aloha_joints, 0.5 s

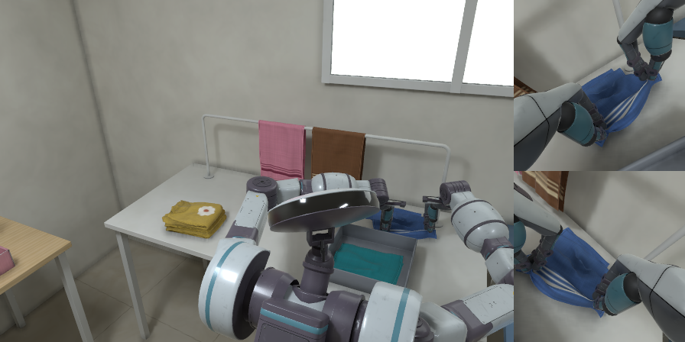R joints 109 36 -63 73 67 -68 13, 966 -206 852, -6 3 -100, 94 33 -5, 0, tips 20 50 154, 30 65 155, 6 65 154. L joints 125 22 -95 82 60 -67 69, 913 -42 834, -4 -6 -100, -100 -1 4, 0, tips 20 -46 154, 30 -62 155, 6 -61 154. Torso joints 291. Base. Camera -554 -242 1816, 78 43 -44, 46 -88 -4
[2.190, 0.378, -1.650, 1.426, 1.043, -1.175, 1.212, 0.00, 0.020, -0.046, 0.154, 0.030, -0.062, 0.155, 0.006, -0.061, 0.154, 1.904, 0.634, -1.099, 1.272, 1.171, -1.183, 0.234, 0.00, 0.020, 0.050, 0.154, 0.030, 0.065, 0.155, 0.006, 0.065, 0.154, 0.291, 0.000, 0.000, 0.000]

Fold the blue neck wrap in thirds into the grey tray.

[2.226, 0.394, -1.643, 1.434, 1.060, -1.183, 1.216, 0.00, 0.023, -0.064, 0.148, 0.029, -0.051, 0.151, 0.006, -0.058, 0.152, 1.908, 0.647, -1.082, 1.303, 1.171, -1.180, 0.264, 0.00, 0.023, 0.070, 0.146, 0.029, 0.051, 0.150, 0.006, 0.060, 0.152, 0.291, 0.000, 0.000, 0.000]
